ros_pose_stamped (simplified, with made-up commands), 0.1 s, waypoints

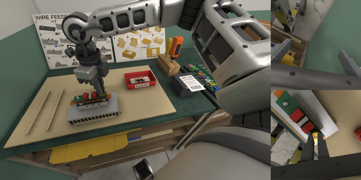R 421 -67 134, 0 0 -100, 73 -69 0, 9. L 20 375 246, 0 0 -100, 0 100 0, 110. Base. Head -30 45. Camera 110 -41 409, 61 -36 -70, -51 -86 0
right_pose: {position: {x: 0.4207, y: -0.0666, z: 0.1338}, orientation: {x: 0.918, y: 0.396, z: -0.001, w: 0.000}}
right_gripper: {position: 0.0095}
left_pose: {position: {x: 0.0196, y: 0.3750, z: 0.2458}, orientation: {x: 0.000, y: 1.000, z: 0.000, w: 0.000}}
left_gripper: {position: 0.1100}
base: {forward: 0.0000, left: 0.0000, turn_left: 0.000}
head: {pan: -0.531, tilt: 0.781}

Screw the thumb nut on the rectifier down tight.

right_pose: {position: {x: 0.4203, y: -0.0667, z: 0.1332}, orientation: {x: 0.707, y: 0.707, z: -0.001, w: 0.001}}
right_gripper: {position: 0.0097}
left_pose: {position: {x: 0.0193, y: 0.3747, z: 0.2460}, orientation: {x: 0.000, y: 1.000, z: 0.000, w: 0.000}}
base: {forward: 0.0000, left: 0.0001, turn_left: 0.000}
head: {pan: -0.525, tilt: 0.780}
